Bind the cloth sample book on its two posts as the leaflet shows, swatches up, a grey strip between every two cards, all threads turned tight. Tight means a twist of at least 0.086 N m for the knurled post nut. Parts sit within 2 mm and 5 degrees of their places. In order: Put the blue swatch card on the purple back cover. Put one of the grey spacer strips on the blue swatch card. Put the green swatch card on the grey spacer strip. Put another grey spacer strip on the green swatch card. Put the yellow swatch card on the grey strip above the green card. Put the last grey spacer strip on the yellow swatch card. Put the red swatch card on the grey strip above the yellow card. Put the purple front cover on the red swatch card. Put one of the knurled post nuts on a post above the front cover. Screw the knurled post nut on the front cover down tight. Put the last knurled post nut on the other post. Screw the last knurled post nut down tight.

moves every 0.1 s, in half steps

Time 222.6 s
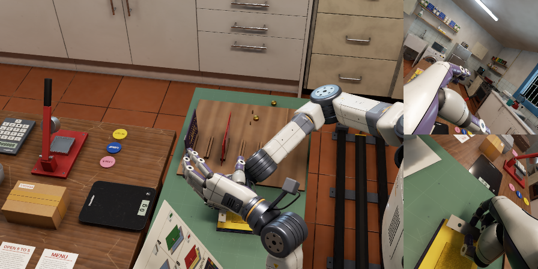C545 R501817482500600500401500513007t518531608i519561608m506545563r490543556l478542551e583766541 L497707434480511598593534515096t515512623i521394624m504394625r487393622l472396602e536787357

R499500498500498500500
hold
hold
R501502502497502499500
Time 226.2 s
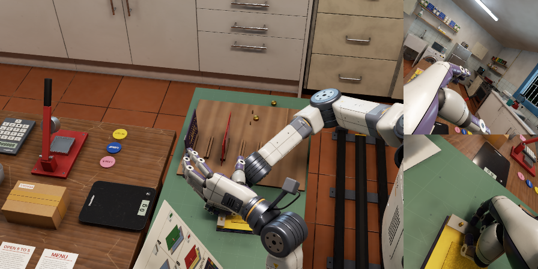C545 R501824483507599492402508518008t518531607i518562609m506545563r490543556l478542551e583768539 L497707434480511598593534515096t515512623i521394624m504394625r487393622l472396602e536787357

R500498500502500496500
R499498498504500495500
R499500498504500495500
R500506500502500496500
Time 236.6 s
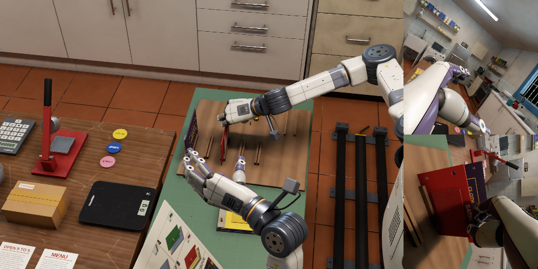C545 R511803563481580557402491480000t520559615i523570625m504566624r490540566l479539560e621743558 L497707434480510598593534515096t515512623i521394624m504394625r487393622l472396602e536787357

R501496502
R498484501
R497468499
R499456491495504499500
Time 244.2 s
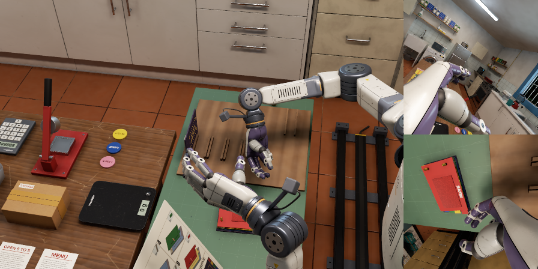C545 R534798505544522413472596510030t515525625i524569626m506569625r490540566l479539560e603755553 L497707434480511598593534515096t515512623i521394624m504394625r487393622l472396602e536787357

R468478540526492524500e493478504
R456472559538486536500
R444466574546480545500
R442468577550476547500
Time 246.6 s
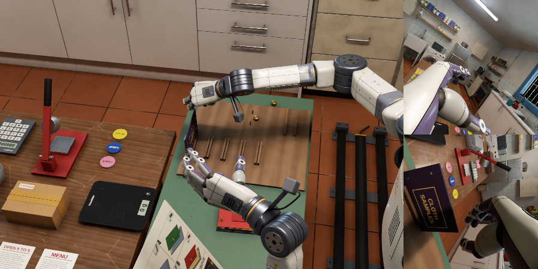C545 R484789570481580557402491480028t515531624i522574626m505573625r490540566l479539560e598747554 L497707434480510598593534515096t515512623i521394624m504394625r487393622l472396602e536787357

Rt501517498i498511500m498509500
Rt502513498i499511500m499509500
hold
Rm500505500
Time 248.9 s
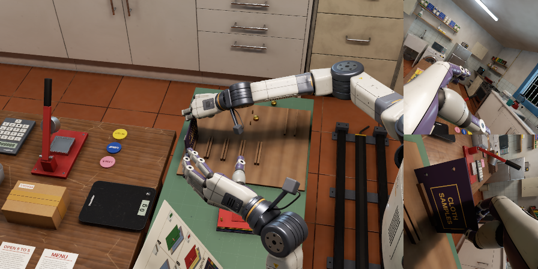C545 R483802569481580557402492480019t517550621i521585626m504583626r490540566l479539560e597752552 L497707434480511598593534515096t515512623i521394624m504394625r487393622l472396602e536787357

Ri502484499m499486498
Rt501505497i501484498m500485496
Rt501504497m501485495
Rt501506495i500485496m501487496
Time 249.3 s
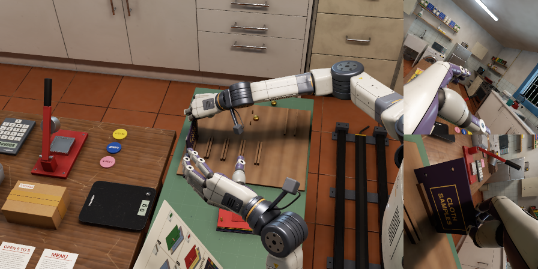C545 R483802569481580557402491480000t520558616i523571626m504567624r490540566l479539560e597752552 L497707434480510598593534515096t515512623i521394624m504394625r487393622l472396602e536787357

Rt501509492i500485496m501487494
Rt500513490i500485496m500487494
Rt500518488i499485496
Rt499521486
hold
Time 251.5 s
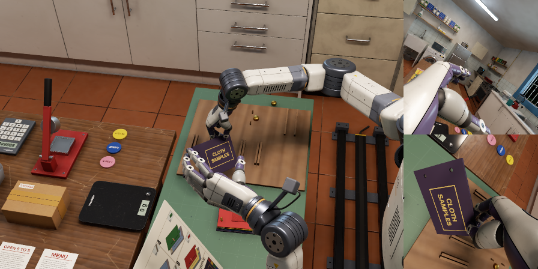C545 R507793532543590492414543527000t520558615i523570626m503565623r490540566l479539560e588748550 L497707434480510598593534515096t515512623i521394624m504394625r487393622l472396602e536787357

R542518411460536468500e488514491
R541520410460536468500e490516492
R539520409460538468500
R534524409460538468500
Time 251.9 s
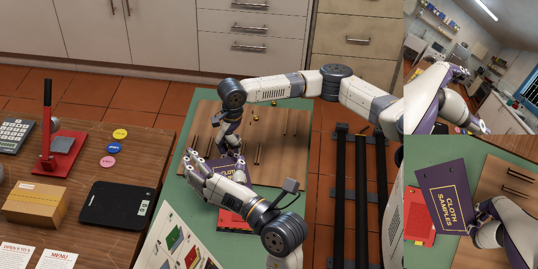C545 R516797512554572456434569531000t520558615i523570626m503565623r490540566l479539560e587751548 L497707434480511598593534515096t515512623i521394624m504394625r487393622l472396602e536787357

R531526409460536468500
R528528411460536468500
R527532409462536467500
R522532417464534471500
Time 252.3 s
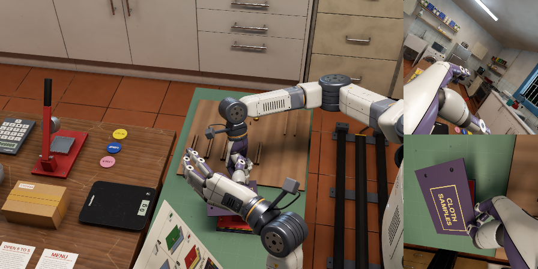C545 R522801492552543427459588523000t520558615i523570626m503565623r490540566l479539560e587759546 L497707434481511598593534515096t515512623i521394624m504394625r487393622l472396602e536787357

R518530426468530475500
R512522446475524482500
R507514465484516489500
R502506485
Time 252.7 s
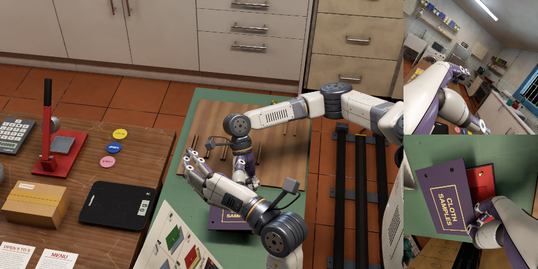C545 R524804482545526414472595514000t520558615i523570626m503565623r490540566l479539560e590765544 L497707434481511598593534515096t515512623i521394624m504394625r487393622l472396602e536787357

R501502495
R500502500500500500500
hold
hold
R502500503
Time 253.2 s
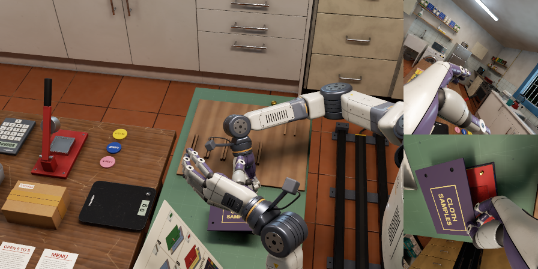C545 R524805482544525414473595514000t520558615i523570626m503565623r490540566l479539560e590766544 L497707434480511598593534515096t515512623i521394624m504394625r487393622l472396602e536787357

R507502508
R513508518498500501500e516492511
R519510524
R523512530499502503500
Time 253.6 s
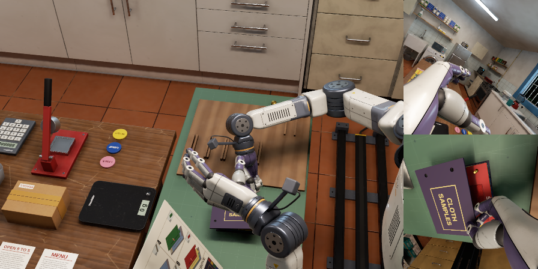C545 R526806485544525414473595513000t520558615i523570626m503565623r490540566l479539560e593765546 L497707434481510598593534515096t515512623i521394624m504394625r487393622l472396602e536787357

R523512530498502504500
R519512528
R515514521
R508514514
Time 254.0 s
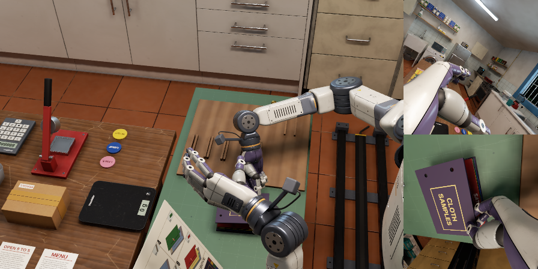C545 R531809490543524413471595512000t520558615i523570626m503565623r490540566l479539560e598764548 L497707434481511598593534515096t515512623i521394624m504394625r487393622l472396602e536787357

R504512507
R501512502
R500512500
R500512500
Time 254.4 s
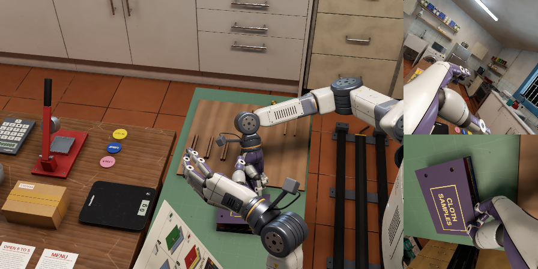C545 R531811491543524413471595512000t520558615i523570626m503565623r490540566l479539560e599765548 L497707434480511598593534515096t515512623i521394624m504394625r487393622l472396602e536787357

R500512500
R500512500
R499508498500502500500
hold
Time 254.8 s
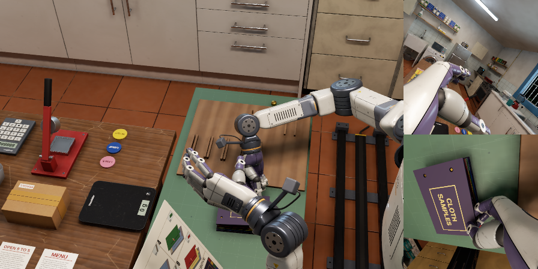C545 R531813491543524413471595512000t520558615i523570626m503565623r490540566l479539560e599765548 L497707434480511598593534515096t515512623i521394624m504394625r487393622l472396602e536787357

R500502500t502519487
hold
Rt501519486
hold
Rt500510493i500492498m501494497
Rt501500500i500499500m500499500
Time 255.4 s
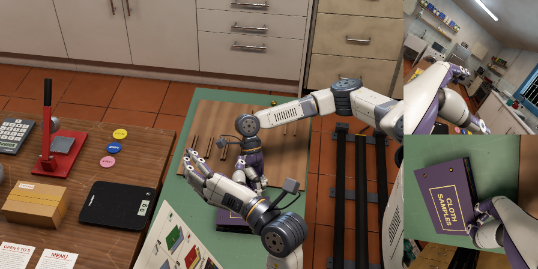C545 R531814491542524413471595513000t520558616i524570626m503565623r490540566l479539560e599765548 L497707434480510598593534515096t515512623i521394624m504394625r487393622l472396602e536787357

Rt500498500i500502500m500502500
R501500502t500496501i500504500m499504500
R502500503t498483504i500506499m500508500
R503500505t495472507m501511501
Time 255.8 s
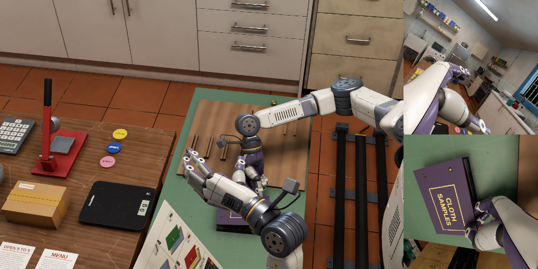C545 R531813491542525413471595513009t520548618i524575625m503569623r490540566l479539560e599765548 L497707434480510598593534515096t515512623i521394624m504394625r487393622l472396602e536787357

R507500508t495472507i500499500m502512502
R510500513t497483504i500495500m504506502
R514498520i500493501m502504502
R517496525t499498501i500495500m503501501
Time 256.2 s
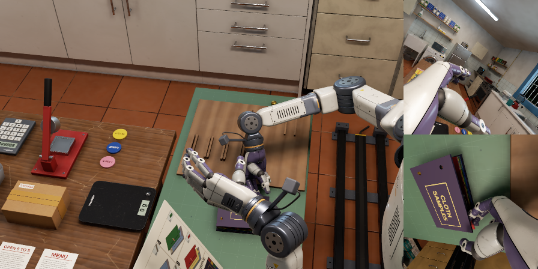C545 R533814494542524413471595513034t516526624i524573626m506578626r490540566l479539560e601764549 L497707434480510598593534515096t515512623i521394624m504394625r487393622l472396602e536787357

R518486529m501496500
R515470533t499499500i500498499m500492499
R512454532m499492499
R510442532i500499500
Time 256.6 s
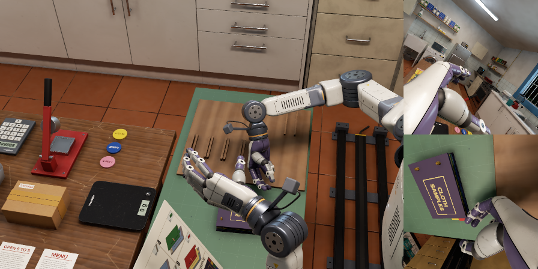C545 R536808500542525413471595513030t515525624i524569625m506572625r490540566l479539560e605761552 L497707434481510598593534515096t515512623i521394624m504394625r487393622l472396602e536787357

R506442525m500498500
R503456517
R502476508
R499490503
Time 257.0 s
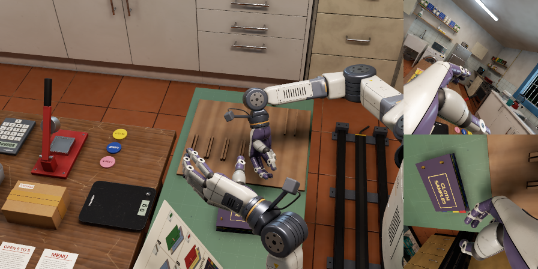C545 R537799504542525413471595513029t515525624i524569625m506570625r490540566l479539560e607757554 L497707434480510598593534515096t515512623i521394624m504394625r487393622l472396602e536787357

hold
R500500500
hold
Ri500501500
Rt500496501i499506501m500496498
Rt500485502i498518502m499483487
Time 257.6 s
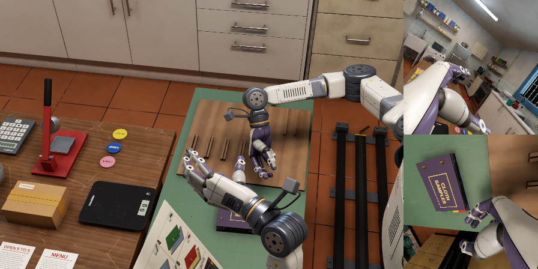C545 R537799504542524413471595513032t515523624i523572626m506567624r490540566l479539560e607757554 L497707434480511598593534515096t515512623i521394624m504394625r487393622l472396602e536787357

Rt500472501i496528500m499474467
Rt500469499i495529498m499480461
Rt501477497i494520496m501491468
Rm501499480
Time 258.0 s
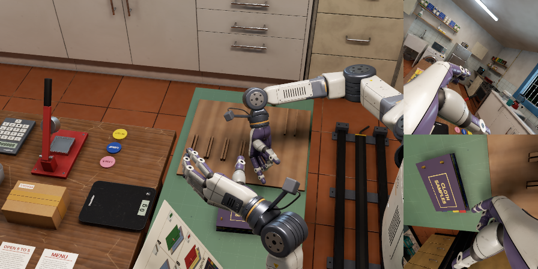C545 R537799504542524413471595513068t515491624i517604624m506544582r490540566l479539560e607757554 L497707434480510598593534515096t515512623i521394624m504394625r487393622l472396602e536787357

Ri497503499
hold
hold
R499500503t500502501i500498501 L501502502t500499500i500501500m500501500r500501500l500501500
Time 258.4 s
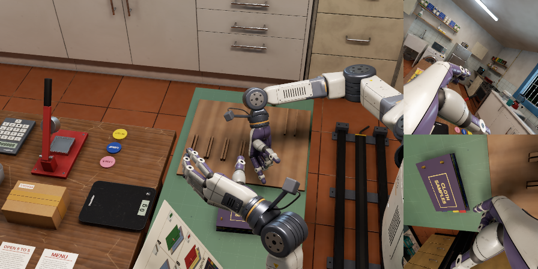C545 R537799504542524413471595513071t516488623i515606624m506544575r490540566l479539560e607757554 L497707434480511598593534515096t515512623i521394624m504394625r487393622l472396602e536787357

R499502514505496504500t500515501i500488502 L505512504497500502500t500489501i500512501m500512500r500512500l500509505
R498504532511492510500t500516500 L509526511491500505500i500513501l500508504
R496510563520486521500t500512501i500487500 L518552522481498511500t500485501i500513501m500512500r500512500
R496514594529482532500i500489491 L529574532474498515500t500487500i500512500m500512500r500512500l501510504
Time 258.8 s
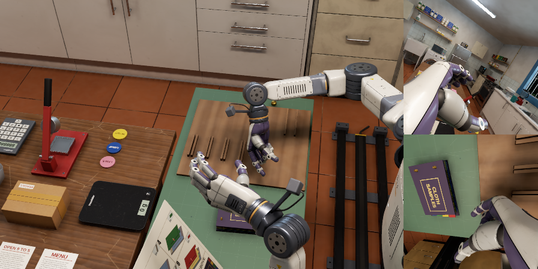C545 R537801514545537419460590519048t515504627i515591625m506544575r490540566l479539560e608755554 L500715438479518596591541512075t515498624i521409626m504407625r488406622l472406607e538789355

R496518617535478539500t500501499i500489487 L535592539469498519500t500487500i500512500m500512500r500512500l500513502
R495518624540474543500i501489483 L537600543465496519500t500488500i500510500m500512500r500512500l500513501e536532478
R496520629543472544500t500503494i501490489 L540606546463496520500t500488500i500511500m500512500r500512500l500510500e535528481
R496522629543472544500t500508488i501490495 L540606546464498522500t500490500i500512500m500512500r500512500l500510499
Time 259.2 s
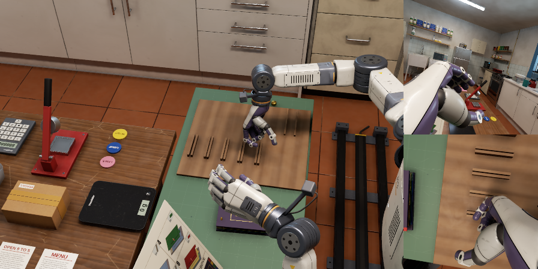C545 R535806540541570442432566531038t516506623i516576608m506544575r490540566l479539560e614750556 L507736446473538589584555503045t515483624i521423626m504422625r488422622l473421609e546796351

R497524630543472544500t501511483i501492499 L540608546462498523500t500491500i500513500m500512500r500512500l500511500
R499524629543474544500t501511486 L540608546461498521500t500491500i500512500m500512500r500512500l500511500
R500526631544474546500t501510492 L541608548463498520500t500490500i500506500m500505500r500505500l500505500
R499526627541474545500t501509497 L540606546463498520500t500495500i500504500m500506500r500505500l500505500e535524507
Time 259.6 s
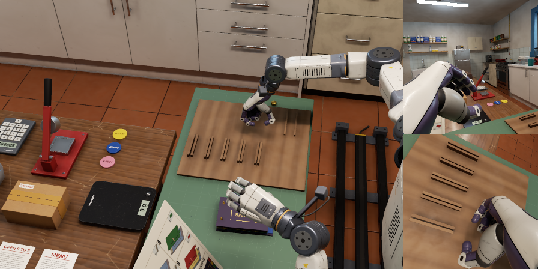C545 R534812568524594474410531531021t517520607i517569608m506543575r490540566l479539560e623745558 L515759455464555576574566488022t515472625i521436626m504434625r488434622l473433609e555802351

R500524619540474543500t500503499i501495498m500500499r500500499l500500499 L540608546463498520500t500496500r500503500e532520511
R499522606537478538500t500499500i500499500r500500501l499500500 L539608549463496520500t500498499i500503499m500502499e533522515
R499518580526484528500t500501500i500501500r500500501 L539608549464496522500t501489497i500507498m500503499e535522523
R500514551516490518500t500505499i500497499m500500499r500500499l500500499 L541608548464498522500t500498500i500501500m500501500e533520524
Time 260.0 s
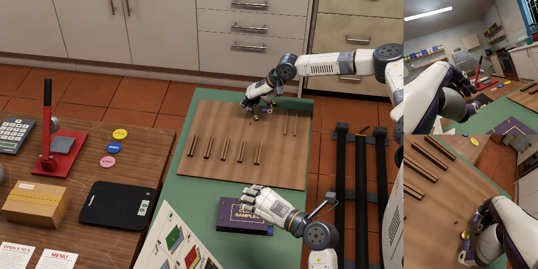C545 R533816587505600496402505521019t517522606i517568607m506543574r490540566l478539559e628742558 L522779463454565561566571474015t515468624i521439625m504437625r488437622l472435609e562807355

R501506525509496511500t501512497i502490496m500500497r500500497l501500497 L537600543465498519500i500498501e530518526
R501502509t500502500i500499500m500500501r500500499l501500500 L533592539468498517500e526514528
Rt500498501i499505502r500500501 L525568529477498512500e518510522
Rm500500502l500500502 L516540518486500508500
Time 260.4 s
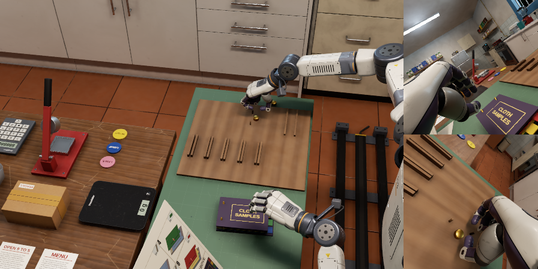C545 R533816591500600500402500520013t517526606i517567607m506543574r490540565l479539559e629742558 L529798471444571544557571458015t515468624i521438626m504438625r488437622l472435609e567810360

L507518508
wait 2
L500500500
hold
R499502498500498500500
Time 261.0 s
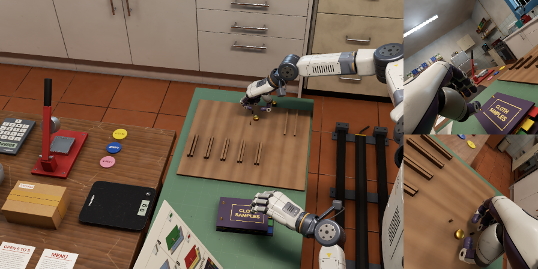C545 R533817591500600500402500520016t517525606i517569608m506543574r490540566l479539559e629742558 L529800472444571543556571457015t515468624i521438626m504438625r488437622l472435609e568810361

R499506498500492500500
R500512500500484500500
R500518500500476500500
R500524500500472500500e485518498
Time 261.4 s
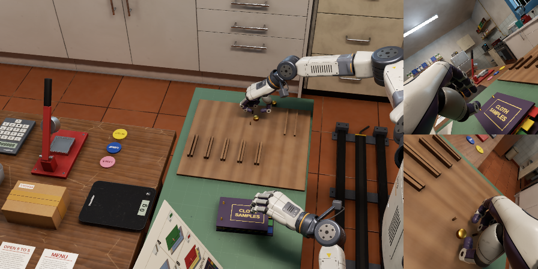C545 R533819590500600500400500507016t517525606i517569608m506543574r490540566l479539559e628745558 L529800472444571543556571457015t515468624i521438626m504438625r488437622l472435609e568810361

R499530498500472500500
R498528501500478500500
R500530500
R501526502500496500500
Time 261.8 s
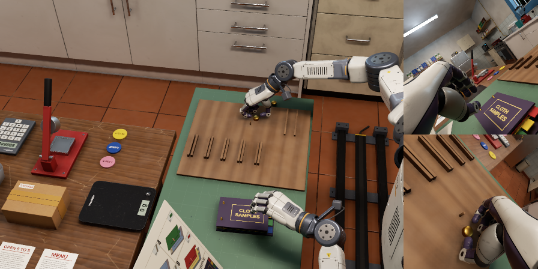C545 R533825590500600500400500494016t517525606i517569608m506543574r490540566l479539559e624749557 L529800472444571543556571457015t515468624i521438626m504438625r488437622l472435609e568810361

R502522499500498500500
R500514500
R500508500
R500506500
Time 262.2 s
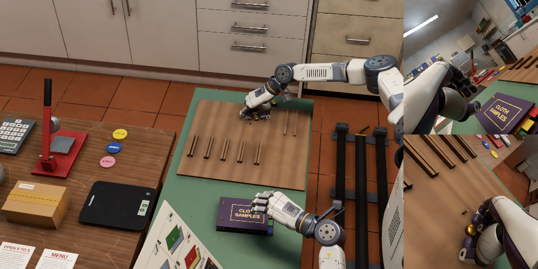C545 R533828590500600500400500494016t517525606i517569607m506543574r490540566l479539559e623751557 L529800472444571543556571457015t515468624i521438626m504438625r488437622l472435609e568810361

hold
hold
Rt500505500i500496501
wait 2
Ri500496500
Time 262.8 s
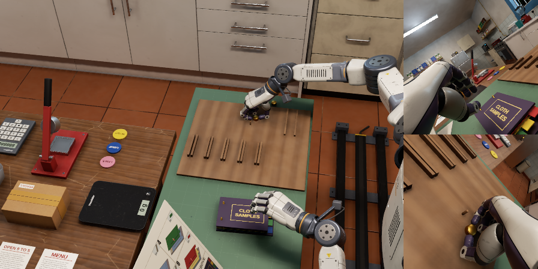C545 R533828590499600500400499494010t517529606i517565607m506543574r490540566l479539559e623751557 L529800472444571543556571457015t515468624i521438626m504438625r488437622l472435609e568810361

Ri500496500
Rt500497500i500496500
Ri500496501
Rt500501500i500499500
